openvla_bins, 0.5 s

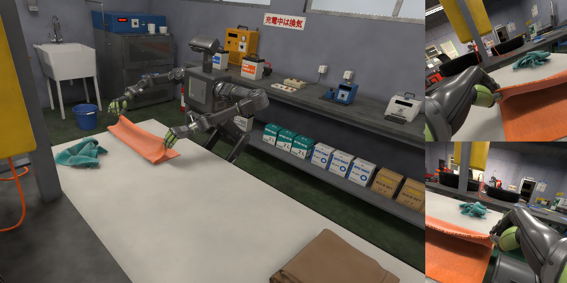R -574 -165 1609, -1 97 -25, -55 -21 -81, 0, tips 17 38 122, 22 48 125, 5 43 124, -12 47 122, -28 84 110. L -235 8 1332, -66 70 26, 55 22 81, 0, tips 16 -38 124, 22 -51 126, 4 -49 126, -13 -47 122, -28 -49 109. Base. Camera 1549, 8 -88 -47

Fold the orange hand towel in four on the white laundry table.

147 141 160 112 119 143 0 128 128 128 128 128 128 128 128 128 128 128 128 128 128 128 146 142 158 108 118 140 0 128 128 128 128 128 128 128 128 128 128 128 128 128 128 128 128 128 128
